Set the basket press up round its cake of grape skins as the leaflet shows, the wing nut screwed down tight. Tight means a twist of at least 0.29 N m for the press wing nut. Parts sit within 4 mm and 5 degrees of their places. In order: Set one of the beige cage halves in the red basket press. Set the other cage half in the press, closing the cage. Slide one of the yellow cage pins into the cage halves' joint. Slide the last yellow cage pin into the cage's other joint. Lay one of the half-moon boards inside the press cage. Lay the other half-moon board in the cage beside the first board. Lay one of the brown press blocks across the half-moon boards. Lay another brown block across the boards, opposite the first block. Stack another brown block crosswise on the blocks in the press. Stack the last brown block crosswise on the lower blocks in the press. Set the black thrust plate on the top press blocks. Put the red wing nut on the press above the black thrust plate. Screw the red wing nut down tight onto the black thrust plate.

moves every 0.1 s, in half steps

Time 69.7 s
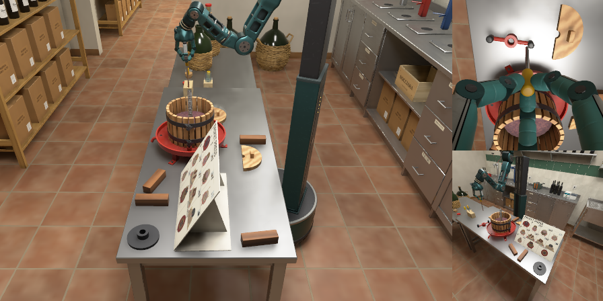C534 R456656678504600503592497460008t500487652i511506652m490506652e523636677

R522460392496476501500
R522460392496476501500
R525460395497478503500
R523464408497480503500
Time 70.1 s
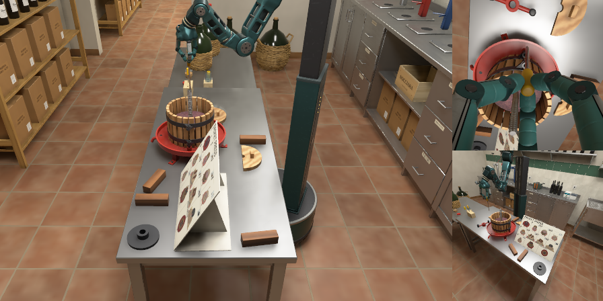C534 R461648655502600502597498477008t500487652i511506652m490506652e522635668

R519470425497484503500
R511482455497490500500
hold
hold
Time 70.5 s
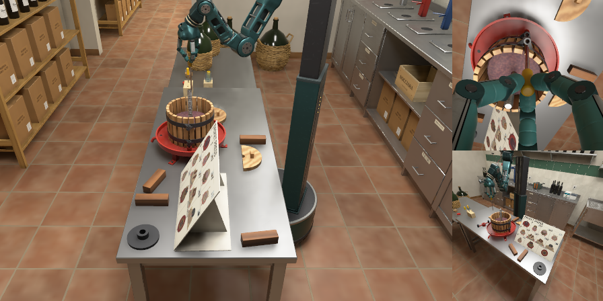C534 R464644644501600501599499485008t500487652i511506652m490506652e521633662

hold
hold
hold
R500522500498500501500
